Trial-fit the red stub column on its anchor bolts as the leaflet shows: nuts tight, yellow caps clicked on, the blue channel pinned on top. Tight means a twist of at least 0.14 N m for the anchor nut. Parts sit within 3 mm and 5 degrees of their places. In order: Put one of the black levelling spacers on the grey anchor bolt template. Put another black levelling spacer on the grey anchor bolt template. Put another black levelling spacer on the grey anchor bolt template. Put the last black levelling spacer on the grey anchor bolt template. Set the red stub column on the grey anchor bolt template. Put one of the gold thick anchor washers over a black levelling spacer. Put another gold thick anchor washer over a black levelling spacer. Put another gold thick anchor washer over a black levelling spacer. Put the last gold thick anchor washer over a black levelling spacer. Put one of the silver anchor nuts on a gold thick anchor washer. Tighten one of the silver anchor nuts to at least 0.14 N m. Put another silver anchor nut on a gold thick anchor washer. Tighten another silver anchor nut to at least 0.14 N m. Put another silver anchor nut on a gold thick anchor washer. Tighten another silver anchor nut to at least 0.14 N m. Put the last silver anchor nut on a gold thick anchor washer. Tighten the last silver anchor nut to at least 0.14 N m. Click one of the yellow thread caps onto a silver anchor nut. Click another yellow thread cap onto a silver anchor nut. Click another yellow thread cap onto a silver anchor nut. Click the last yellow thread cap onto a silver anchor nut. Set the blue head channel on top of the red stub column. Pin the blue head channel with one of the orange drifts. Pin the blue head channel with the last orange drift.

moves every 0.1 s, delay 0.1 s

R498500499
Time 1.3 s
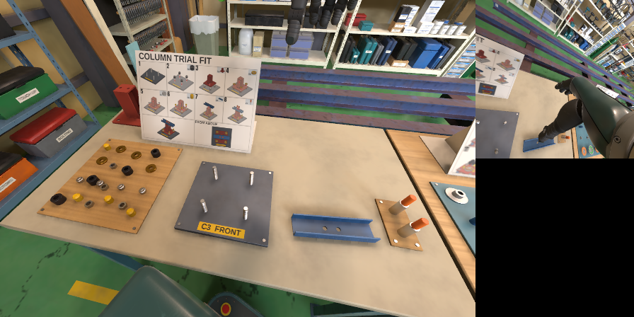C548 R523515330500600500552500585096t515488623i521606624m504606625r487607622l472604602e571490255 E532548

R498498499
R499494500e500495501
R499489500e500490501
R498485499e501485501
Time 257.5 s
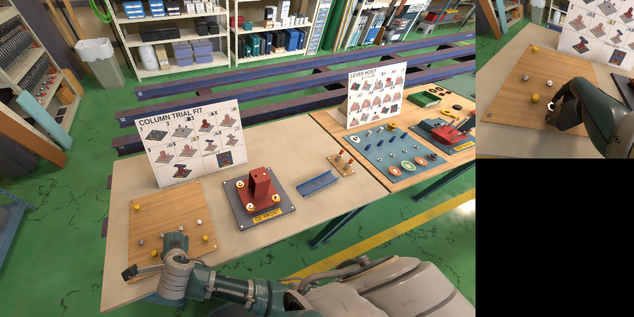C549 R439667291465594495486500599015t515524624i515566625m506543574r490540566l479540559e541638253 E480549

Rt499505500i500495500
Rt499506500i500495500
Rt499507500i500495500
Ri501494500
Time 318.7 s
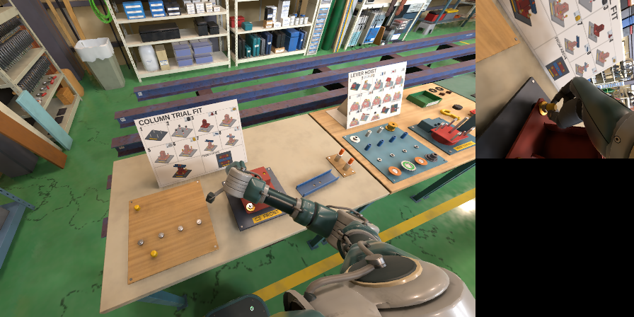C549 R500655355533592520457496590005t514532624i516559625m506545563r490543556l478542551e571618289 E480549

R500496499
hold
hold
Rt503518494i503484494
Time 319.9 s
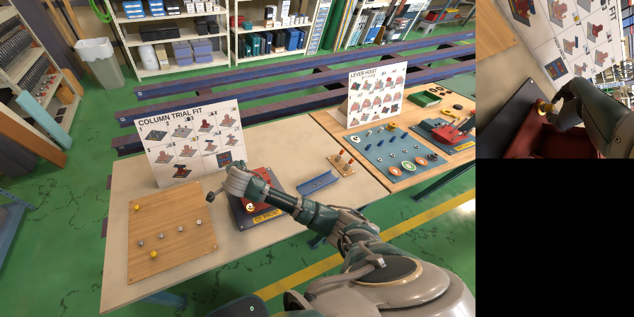C549 R501654355533592520457496590012t515527624i516564625m507544564r490543557l478541551e571618289 E480549

Rt500499500m500500506l500499504
Rm500501506r500500504
Rm500500505l501500502
Rr500500502
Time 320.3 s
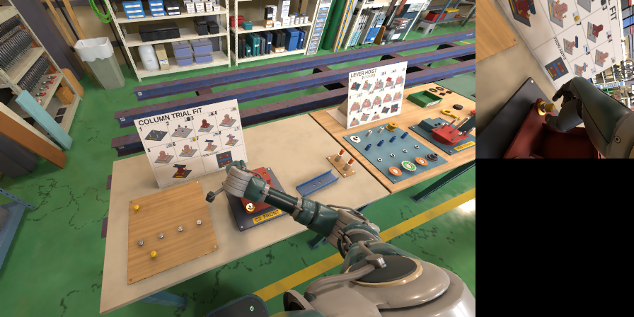C549 R501654354533592520457496590019t515523624i516570625m507543571r490540563l478539557e571618289 E480549

Rr500500502l501500502
Rl500500502
R497490497500499500500
R493473493500498500500e500494509
R483468484500495500500e495495510
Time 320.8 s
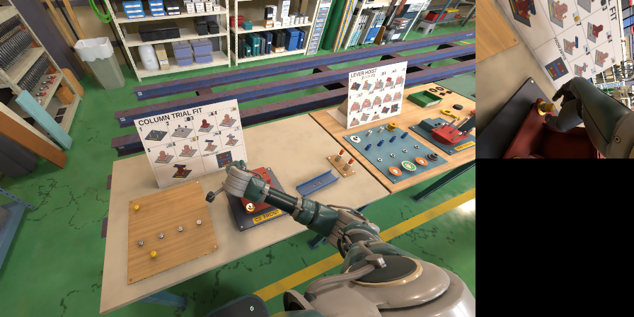C549 R500652354533592520457496590019t515523624i516570625m507543574r490540566l479539559e571618289 E480549

R470479472500490500500e488502506
R461490464499486500500e484507502
R459495461499484500500e482508500
R460498462499483499500e483507500
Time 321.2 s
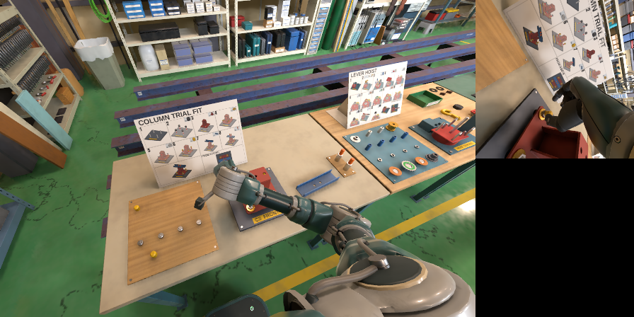C549 R489643344530592524445496583019t515523624i516570625m507543574r490540566l479539560e566618292 E480549

R461500463499482499500e484506500
R463502465499481500500e485505500
R464503466499481500500e485505500
R465503466499481500500e484505500
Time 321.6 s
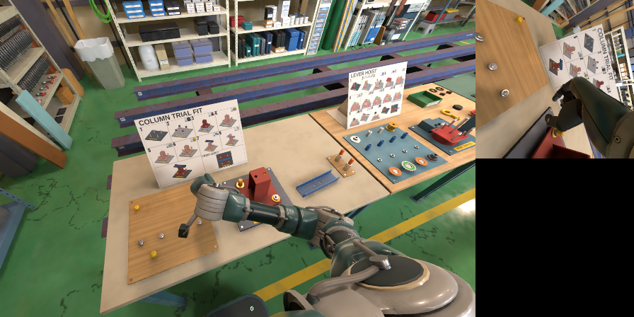C549 R472643329523592530424498566019t515523624i516570625m507543574r490540566l479539560e559621292 E480549

R465503466499482500500e483504501
R465505466499482500500
R464506466500481500500
R463507465500481500500
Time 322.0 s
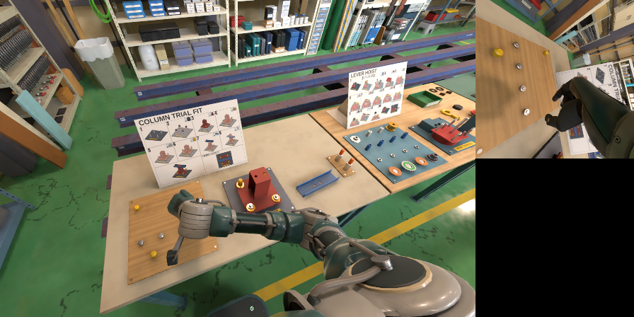C549 R457644315515593535409499542019t515523624i516570625m507543574r490540566l479539560e551623293 E480549

R462509464499482500500
R461511464499483500500
R461513464499484500500
R465518468500486500500
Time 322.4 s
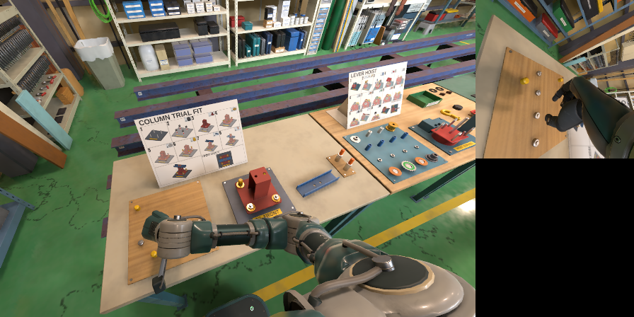C549 R440648300506593537401500516019t515523624i516570625m507543574r490540566l479539560e540625291 E480549

R473524474500490500500
R484522483499494501500e492502496
R494512492
hold
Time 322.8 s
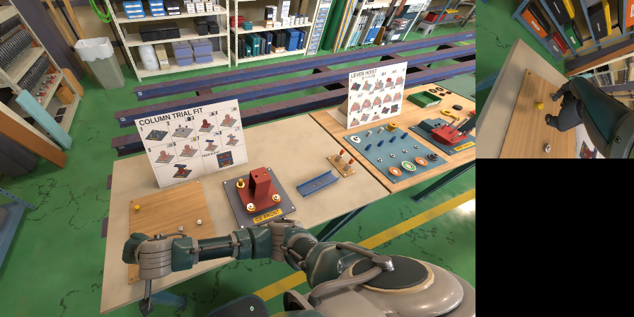C549 R428657289500593537400500500019t515523624i516570625m507543574r490540566l479539560e532627289 E480549

R501500500500500500500
hold
R499504499
R499512499
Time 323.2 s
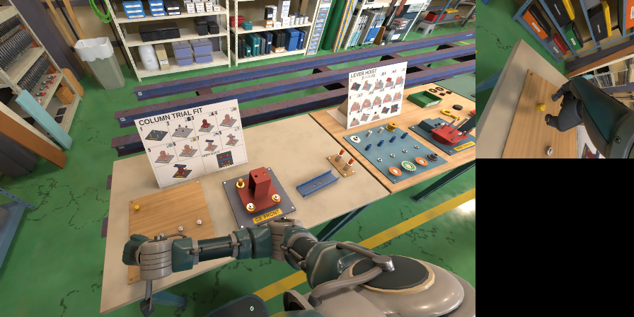C549 R428658289499593537400500500019t515523624i516570625m507543574r490540566l479539560e532627289 E480549

R500516499501500500500
R501515499
R500512499
R500510499
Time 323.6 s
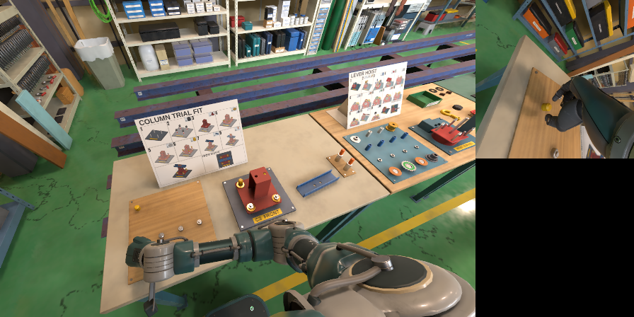C549 R428663289499593538400500500019t515523624i516570625m507543574r490540566l479539560e533628287 E480549

R499507499
hold
hold
hold
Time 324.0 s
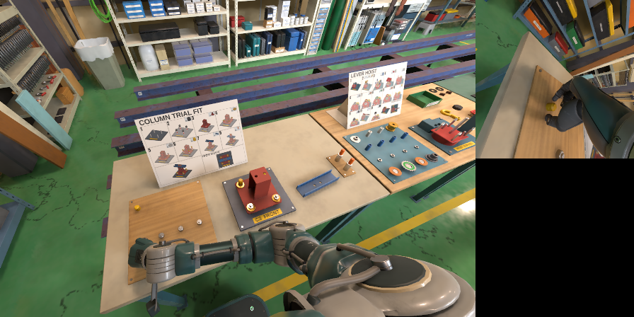C549 R428667289500593538400500500019t515523624i516570625m507543574r490540566l479539560e533628287 E480549

Rt500505500i500495500
hold
Ri500495500
Rt500504500i500495500
Rt500504500i500495500
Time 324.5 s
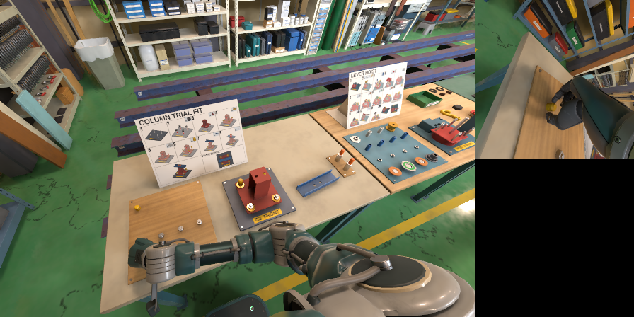C549 R428667289499593538400499500012t515527624i516566626m507543574r490540566l479539560e533628286 E480549

Ri500494500
Rt499504500i500494500
Rt500503499i501496498
Rt501510497i502490496m500500498r500500498l500501498
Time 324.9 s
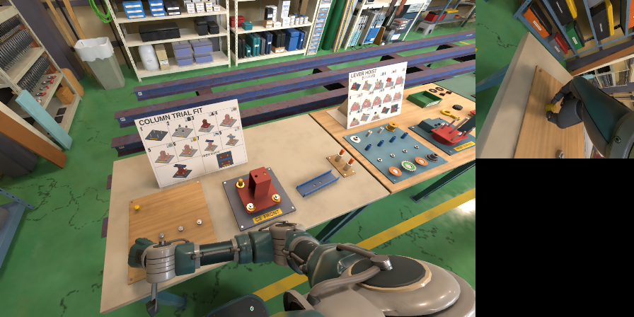C549 R428667289499593538400499500007t515530625i515561626m507543574r490540566l479539560e533628287 E480549

Rt502516495i503485494m500500497r500500497l501500497
Rt501517494i502485494m500500497l501501497
Ri502484494m500500497r500500497l501501497
Rt501516495m500500497r500500497
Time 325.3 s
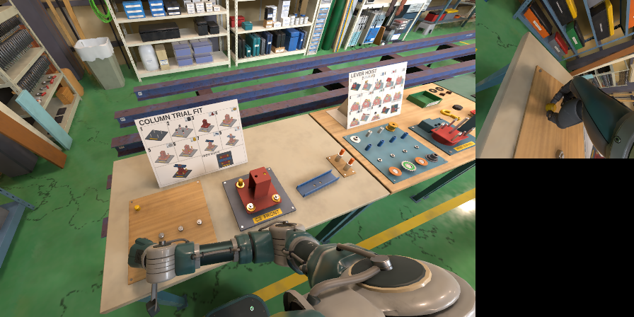C549 R428667289499593538400499500005t515531624i516560625m507543571r490540563l479539557e533628287 E480549

Rm500500497l500500498
Rm500500497r500500497l500500498
hold
R500499499t502516495m500500497r500501497l500501498
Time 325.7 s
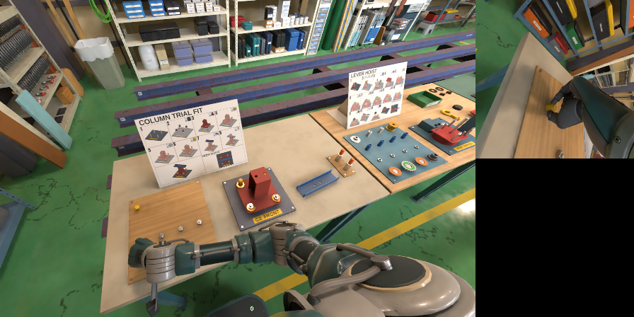C549 R428667289499593538400499500005t515532624i516560625m507544567r490540560l479540554e533628287 E480549

R500493499
R501486499m500500497r500501498l500501498
R509480503
R519477508
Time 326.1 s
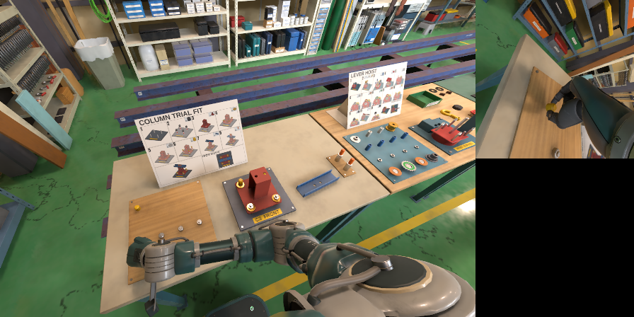C549 R429662289499593538400499500005t516532624i516560625m507544564r490541557l478541551e533628287 E480549

R531478514m500501499r500501499
R540480519
R545482521
R546485521e548480515
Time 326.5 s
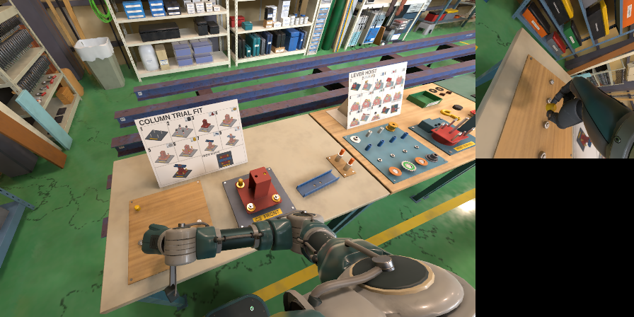C549 R443653296499593538400499500006t516532624i516560625m507545563r490542556l478542551e545624292 E480549

R546487521
R546489522
R546490522
R547490522
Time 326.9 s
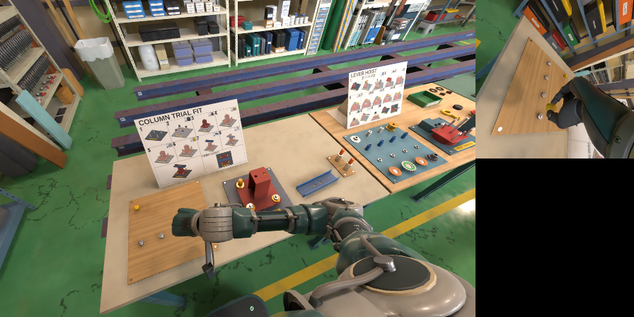C549 R463648306499593538400499500006t516532624i516560625m507545563r490542556l478542551e566615297 E480549

R547491521
R547493521
R547495522
R548496522
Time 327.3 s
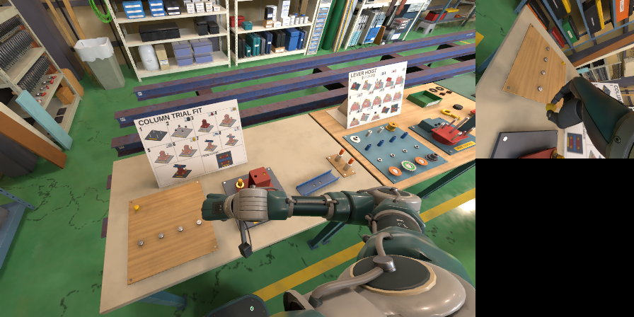C549 R484645316499593538400499500006t516532624i516560625m507545563r490542556l478542551e588600296 E480549

R548498522
R546502521
R538512518
R527519512
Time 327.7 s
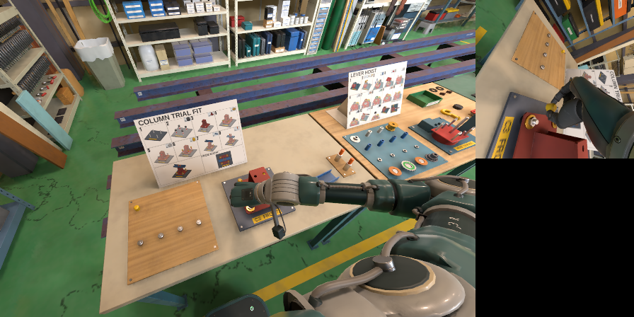C549 R504645326499593538400499500006t516532624i516560625m507545563r490542556l478542551e604580290 E480549

R514514506
hold
hold
hold
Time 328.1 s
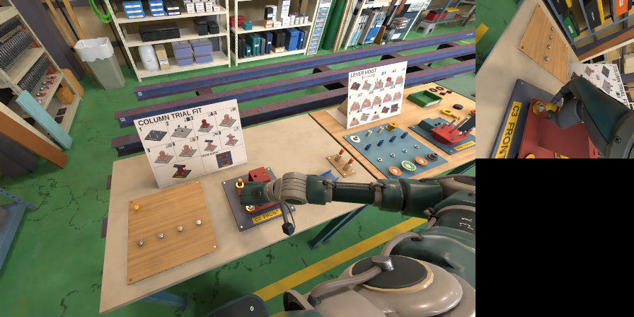C549 R510650328499593538400499500006t516532624i516560625m507545563r490542556l478542551e607576288 E480549

hold
R500502499501500502500
R500504498502500503500
R500505498501500502500
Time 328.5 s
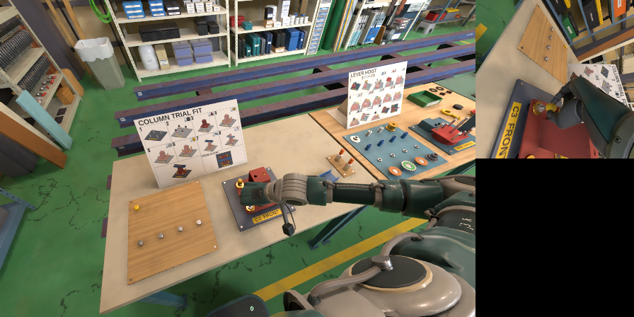C549 R510650328498592538400498500006t516532624i516560625m507545563r490542556l478542551e607576287 E480549

R499505498
R499506499
R500505499
R500503498
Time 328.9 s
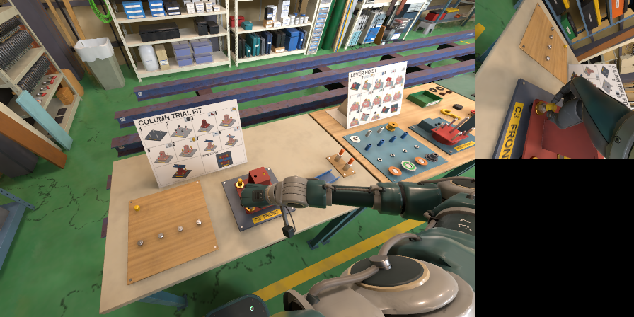C549 R510653328497592539400496500006t516532624i516560625m507545563r490542556l478542551e607577287 E480549

R499501498
hold
hold
Rt502524491i504476490r499501500
R499501499t503531487i506470486
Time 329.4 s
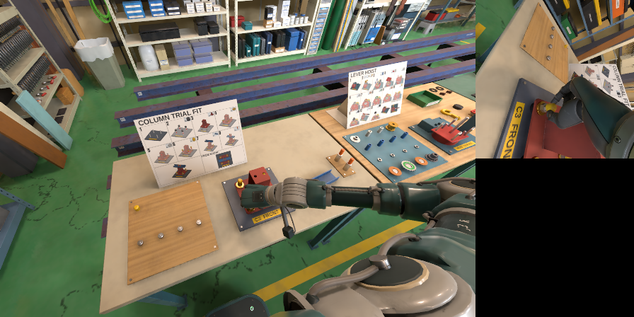C549 R510653328497592539400496500006t516532624i516560625m507545563r490542556l478542551e607577287 E480549

R499503499i505470485
R499506498t505531486i504469484
R499507498t505532486
R500508499t506532486i506470485
